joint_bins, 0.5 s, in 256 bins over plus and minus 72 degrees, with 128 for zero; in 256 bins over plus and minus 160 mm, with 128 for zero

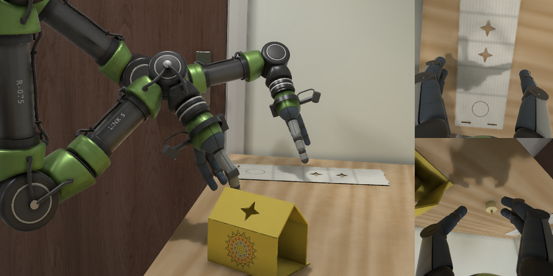R joints -19 -6 135 -46 -107 -94, 454 -187 91, 40 6 -91, -14 99 0, 61, tips 0 -39 145, 12 38 147, -12 38 147. L joints 2 45 57 43 -98 65, 767 148 66, 35 -11 -93, -39 -92 -4, 126, tips 0 75 145, 12 -74 147, -12 -74 147. Torso joints 545. Base. Camera 50 -1377 465, 29 93 -22, 96 -29 2

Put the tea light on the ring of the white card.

130 140 108 136 143 125 106 128 129 128 128 126 128 128 126 128 128 128 116 127 137 119 255 128 128 128 128 128 128 128 128 128 128 128 128 128
